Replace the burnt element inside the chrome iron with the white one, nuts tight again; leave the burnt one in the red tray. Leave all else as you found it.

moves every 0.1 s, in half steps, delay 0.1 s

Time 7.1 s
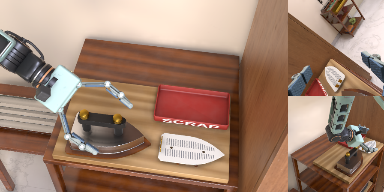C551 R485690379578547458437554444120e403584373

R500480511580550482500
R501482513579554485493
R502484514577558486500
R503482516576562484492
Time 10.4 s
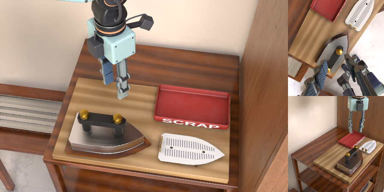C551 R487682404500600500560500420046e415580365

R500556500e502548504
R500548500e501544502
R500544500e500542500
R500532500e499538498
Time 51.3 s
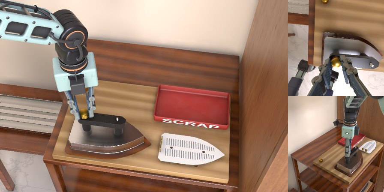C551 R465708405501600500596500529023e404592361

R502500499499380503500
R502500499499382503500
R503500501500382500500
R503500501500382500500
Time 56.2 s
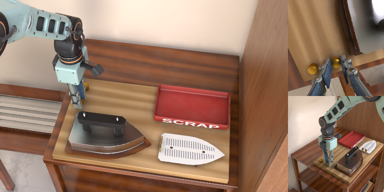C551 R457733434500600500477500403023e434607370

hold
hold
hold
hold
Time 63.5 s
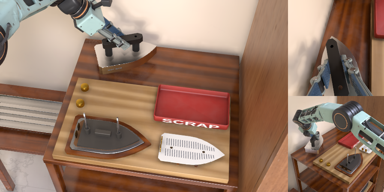C551 R488717480560579514523500403027e422634390

R499512498
R501526497
R501532497
R499526498
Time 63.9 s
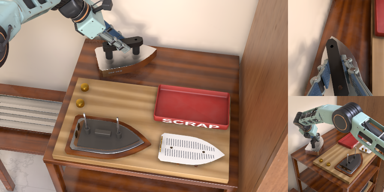C551 R489721479560579514522500403027e422635391

R497516499500498500500
R498510501500498500527
hold
R500502500
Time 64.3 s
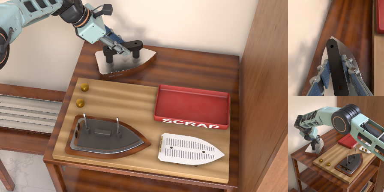C551 R489724479560579515523500403032e422636391

hold
hold
hold
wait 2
R490480498
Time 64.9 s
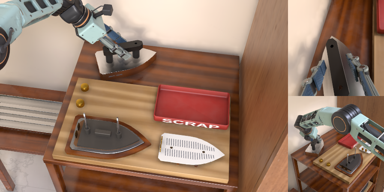C551 R489724479560579515523500403054e422637391

R482458495500502500500
R477442488500504500500
R479440481498506501497
R476434460499510503500
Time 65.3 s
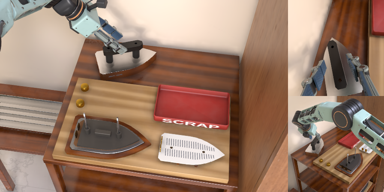C551 R485715477560579514522500402054e420631389

R473432438499512503496
R472440421500512500500
R475456408498514501500
R477466399498514501500
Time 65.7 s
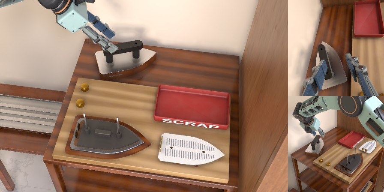C551 R479702463560579509514501401050e415614381

R477474394498514501500
R477480394498514501500
R478484396498514501496
R478488396498514501500
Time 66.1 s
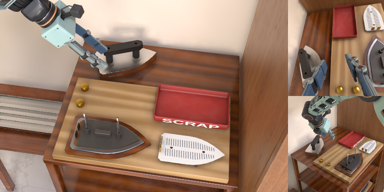C551 R474696440561579504504502400050e409598367

R478492396496514500495e478460446
R481502397496514500500e481468452
R481516401498514501500
R489536415498514501500
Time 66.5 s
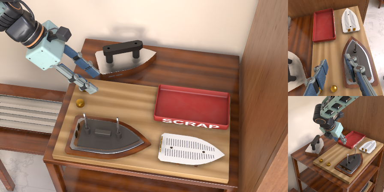C551 R469696418561579498495501400045e405588354

R497558434497512499500
R507574456497512499500
R508576473498510501497
R510560487498508501500
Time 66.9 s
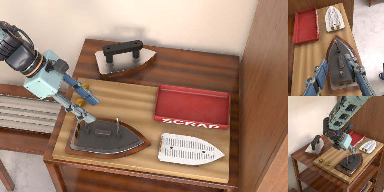C551 R469709405561579492486501401045e403588354

R507542495500506500500
R502520499
hold
hold
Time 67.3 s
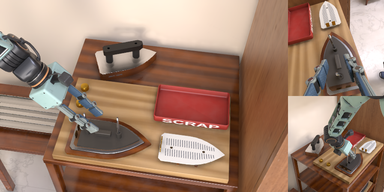C551 R470716404560579490483500402042e403593361

hold
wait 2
R510518498500500500496
R518536496500500500492
R521544497
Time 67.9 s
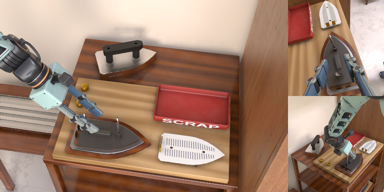C551 R470718404560579490483500401041e403594362

R521542497
R516534497
R510522498
hold
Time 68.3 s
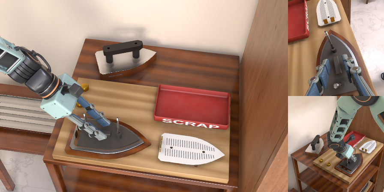C551 R475727403560579489483500402034e404599369

R500502500
hold
R500502500500500500466
hold
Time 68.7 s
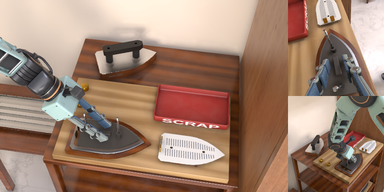C551 R475728403560579490483500401033e404600370

hold
hold
hold
hold
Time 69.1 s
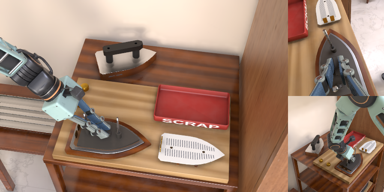C551 R475728403560579490483500401014e404600370

hold
hold
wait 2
R500470500
R500438500
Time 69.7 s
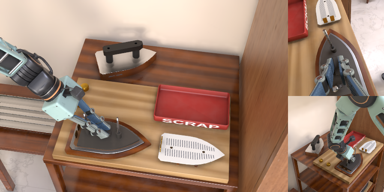C551 R475728403560579490483500401013e404600370

R502408499
R500394500
R499394503
R500400504
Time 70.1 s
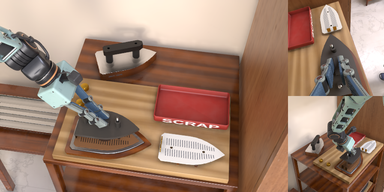C551 R475711403560580490483500401013e406590358

R504420514
R505450526
R510486548
R513516564e497534558
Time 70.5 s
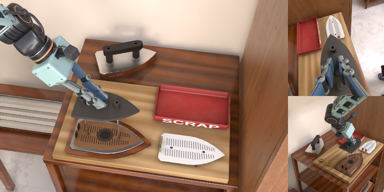C551 R476695405560580490483500402013e407585349

R517544573
R516562576
R515574574
R514578571
